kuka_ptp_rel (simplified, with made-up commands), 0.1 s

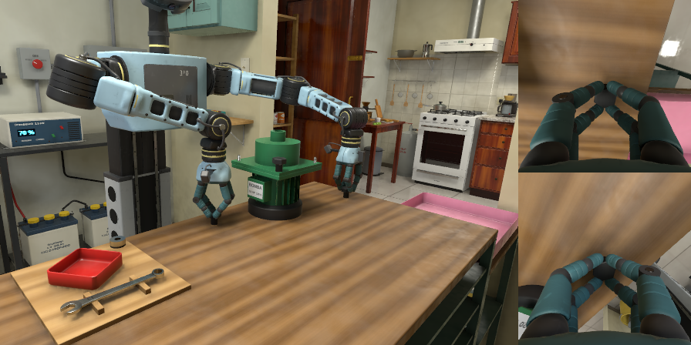R joints 91 36 -109 109 84 -72 -139, 415 -102 916, 0 0 -100, -83 -56 0, 2, tips 20 -9 129, 19 9 129, -19 8 129, -19 -11 130. L joints 81 50 -95 71 -92 77 110, 556 347 917, 0 0 -100, 2 100 0, 3, tips 20 10 130, 19 -9 131, -19 -9 130, -19 9 131. Torso joints 750. Base. Camera 1072 -701 1253, -63 74 -25, 76 65 3

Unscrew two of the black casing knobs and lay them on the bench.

R: PTP_REL {A1 -0.15, A2 0.10, A3 -0.13, A4 -0.01, A5 -0.20, A6 0.16, A7 -0.04}
R: GRIP(33.4)
R: SET_thumb({thumb_x -0.3, thumb_y -2.7, thumb_z 0.2})
R: SET_index({index_x 0.0, index_y 3.3, index_z 0.4})
R: SET_middle({middle_x 0.0, middle_y 3.2, middle_z 0.6})
R: SET_ring({ring_x 0.0, ring_y -3.1, ring_z 0.7})
L: PTP_REL {A1 -0.11, A2 -0.13, A3 -0.01, A4 -0.11, A5 -0.03, A6 -0.11, A7 0.04}
L: GRIP(22.8)
L: SET_thumb({thumb_x -1.0, thumb_y 9.6, thumb_z 0.9})
L: SET_index({index_x 0.0, index_y -12.7, index_z 0.0})
L: SET_middle({middle_x 0.0, middle_y -8.5, middle_z 0.9})
L: SET_ring({ring_x 0.0, ring_y 9.9, ring_z 0.0})
